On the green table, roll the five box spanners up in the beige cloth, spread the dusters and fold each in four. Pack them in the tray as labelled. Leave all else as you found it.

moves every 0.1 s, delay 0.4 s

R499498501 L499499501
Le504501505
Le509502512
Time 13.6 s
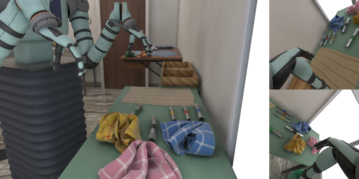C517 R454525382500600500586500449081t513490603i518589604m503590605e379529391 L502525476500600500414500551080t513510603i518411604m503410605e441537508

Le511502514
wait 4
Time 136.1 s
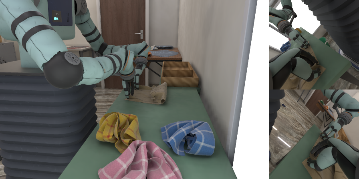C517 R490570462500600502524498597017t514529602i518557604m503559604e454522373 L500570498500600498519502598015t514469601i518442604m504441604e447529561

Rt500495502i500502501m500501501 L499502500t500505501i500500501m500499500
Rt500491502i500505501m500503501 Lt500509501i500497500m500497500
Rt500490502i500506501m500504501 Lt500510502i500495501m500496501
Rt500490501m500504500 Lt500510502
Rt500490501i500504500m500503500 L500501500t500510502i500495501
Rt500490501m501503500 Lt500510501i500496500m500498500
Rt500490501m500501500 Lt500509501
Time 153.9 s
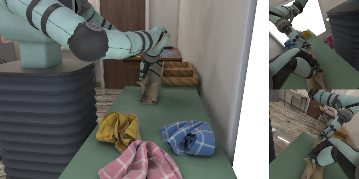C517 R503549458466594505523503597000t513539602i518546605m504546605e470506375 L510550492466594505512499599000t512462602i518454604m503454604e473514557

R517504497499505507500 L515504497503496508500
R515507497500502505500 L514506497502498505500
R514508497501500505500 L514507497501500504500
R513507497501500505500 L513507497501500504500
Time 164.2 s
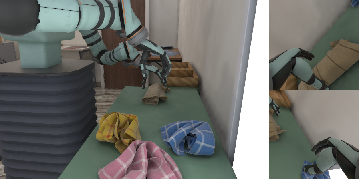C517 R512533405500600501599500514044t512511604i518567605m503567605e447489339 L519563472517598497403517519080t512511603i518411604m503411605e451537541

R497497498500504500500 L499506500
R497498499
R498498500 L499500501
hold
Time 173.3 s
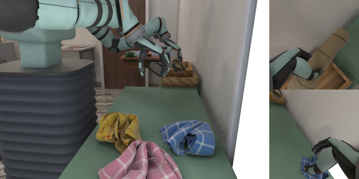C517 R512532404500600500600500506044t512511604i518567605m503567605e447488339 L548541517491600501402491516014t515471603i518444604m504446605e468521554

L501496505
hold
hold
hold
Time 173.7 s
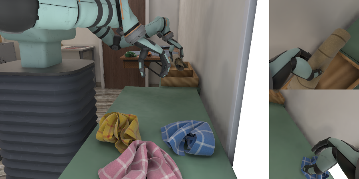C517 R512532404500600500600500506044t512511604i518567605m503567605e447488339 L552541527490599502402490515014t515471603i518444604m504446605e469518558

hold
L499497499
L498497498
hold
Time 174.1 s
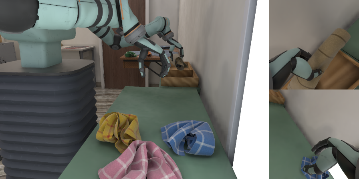C517 R512532404500600500600500506044t512511604i518567605m503567605e447488339 L552541527490599502402490515014t515471603i518444604m504446605e469518558

hold
hold
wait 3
B500501500
B500502500
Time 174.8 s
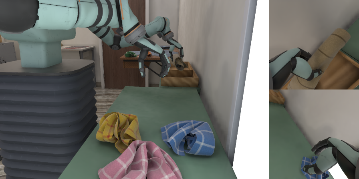C517 R512532404500600500600500506044t512511604i518567605m503567605e447488339 L552541527490599502402490515014t515471603i518444604m504446605e469518558

B500503500
B500503500
B500504500
B500506500
B500507500
B500507500
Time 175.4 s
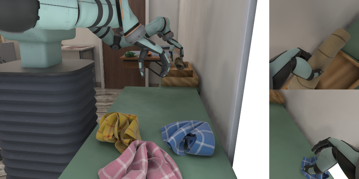C517 R512532404500600500600500506044t512511604i518567605m503567605e447488340 L552541528490599502402490515014t515471603i518444604m504446605e469518559

B500507500
L499496500 B500508500
B500509500
B500509500
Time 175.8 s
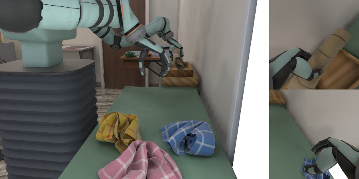C517 R512532407500600500600500506044t512511604i518567605m503567605e448488343 L552541530490599502402490515014t515471603i518444604m504446605e470518562

B500510500
B500510500
B500510500
B500511500
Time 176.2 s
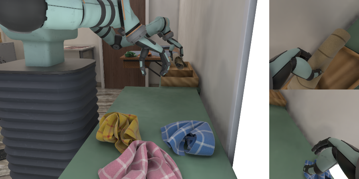C517 R513532411500600500600500506044t512511604i518567605m503567605e448488347 L553540534490599502402490515014t515471603i518444604m504446605e470518565

B500511500
B500510500
B500510500
B500510500
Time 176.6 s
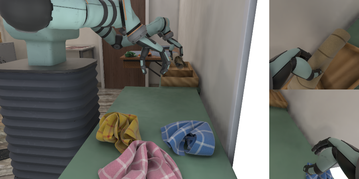C517 R513532416500600500600500506044t512511604i518567605m503567605e449488351 L554540539490599502402490515014t515471603i518444604m504446605e471518570

B500510500
B500510500
B500509500
B500508500
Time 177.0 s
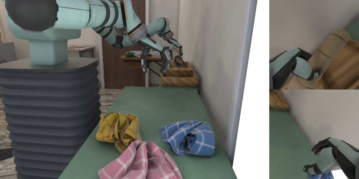C517 R514532420500600500600500506044t512511604i518567605m503567605e450488356 L554540544490599502402490515014t515471603i518444604m504446605e471518574

B500508500
B500507500
B500506500
B500506500
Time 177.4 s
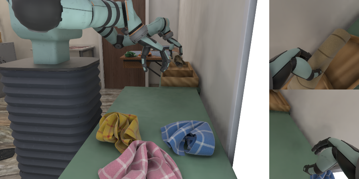C517 R514532424500600500600500506044t512511604i518567605m503567605e450488360 L555541548490599502402490515014t515471603i518444604m504446605e472518578

B500505500
B500504500
B500503500
B500502500
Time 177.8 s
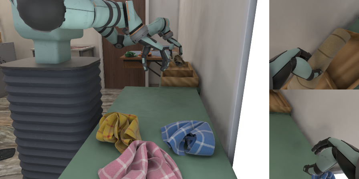C517 R515532427500600500600500506044t512511604i518567605m503567605e451488363 L555540551490599502402490515014t515471603i518444604m504446605e472518581

hold
hold
B500501500
B500502500
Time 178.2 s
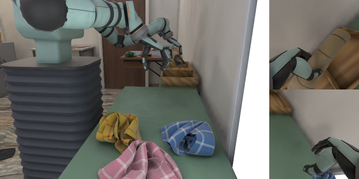C517 R515532429500600500600500506044t512511604i518567605m503567605e451488364 L555541552490599502402490515014t515471603i518444604m504446605e473518583

B500503500
B500503500
B500504500
B500505500
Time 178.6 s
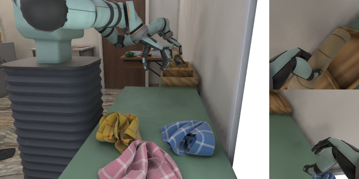C517 R515532429500600500600500506044t512511604i518567605m503567605e451488365 L555540552490599502402490515014t515471603i518444604m504446605e473518583

B500506500
B500507500
B500507500
B500508500
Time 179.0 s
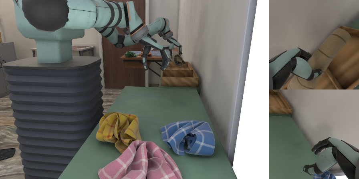C517 R515532431500600500600500506044t512511604i518567605m503567605e451488366 L556540554490599502402490515014t515471603i518444604m504446605e473518585

B500509500
B500509500
B500509500
B500510500
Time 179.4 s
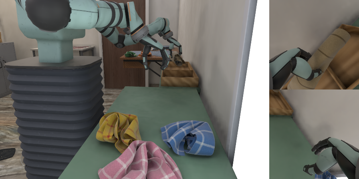C517 R516532434500600500600500506044t512511604i518567605m503567605e452488370 L556540557490599502402490515014t515471603i518444604m504446605e473518588

B500510500
B500510500
B500511500
B500511500
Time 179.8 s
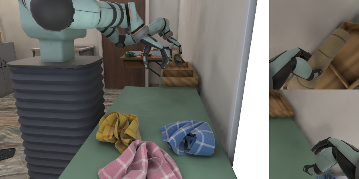C517 R516532438500600500600500506044t512511604i518567605m503567605e452488374 L557540561490599502402490515014t515471603i518444604m504446605e474518592

B500510500
B500510500
B500510500
B500510500
